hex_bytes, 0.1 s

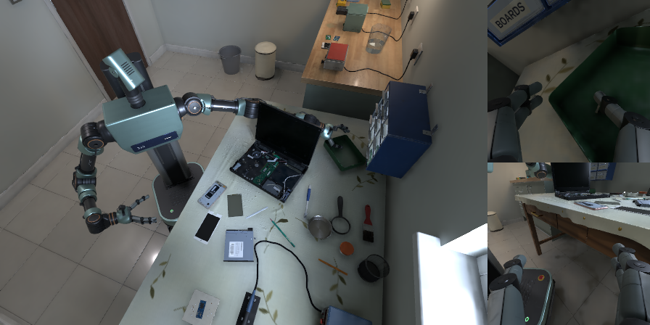R -521 1069 525, 86 28 44, 47 -5 -88, 126, tips 0 -75 146, 12 74 147, -12 74 147. L 506 1014 896, 88 47 -12, -36 47 -81, 79, tips 0 48 146, 12 -48 146, -12 -48 147. Camera 1804, -4 80 60, 100 5 0

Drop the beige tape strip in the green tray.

800800800800800800000800800800800800800800800800800800800800800800577800800800800800800800800800
